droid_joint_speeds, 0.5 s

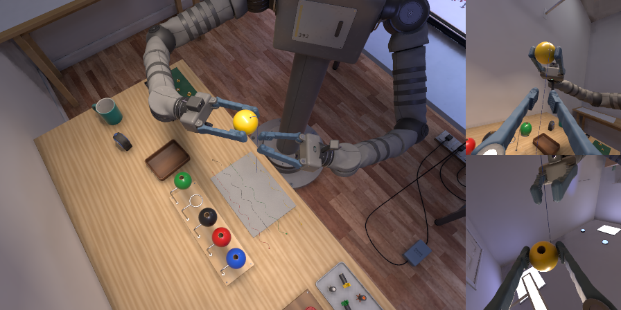R joints 71 52 -60 90 -21 54 82, 600 -116 485, 14 96 24, -99 14 0, 55. L joints 46 25 -45 97 -49 32 -87, 580 -73 376, 21 -93 32, -98 -22 -1, 22. Camera 958 -18 1086, -41 -16 -90, -29 95 -4

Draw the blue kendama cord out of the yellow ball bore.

[0.00, 0.00, 0.00, 0.00, 0.00, 0.00, 0.00, 0.68, 0.01, -0.03, -0.01, -0.02, -0.01, -0.01, 0.01, 0.82]
